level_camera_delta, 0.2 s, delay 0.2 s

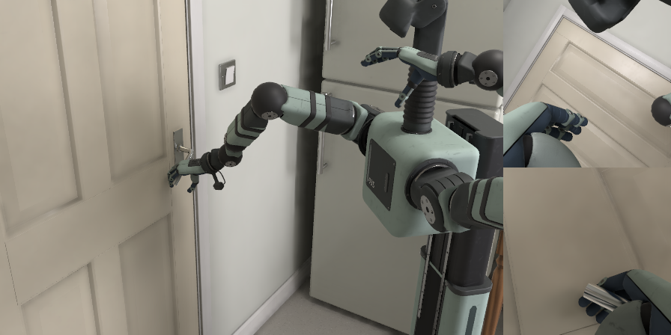R -209 786 1560, -34 89 31, -93 -36 3, 42, tips 13 12 105, 18 67 106, 3 67 105, -10 68 102. L 260 320 1088, -62 70 35, 56 71 -43, 81, tips 13 10 103, 18 -89 104, 3 -89 105, -11 -90 102. Camera 1712, 0 42 91, 100 0 0

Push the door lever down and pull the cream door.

R503506505501500498500t500500500i500500500m500500500r500500500 L499500502
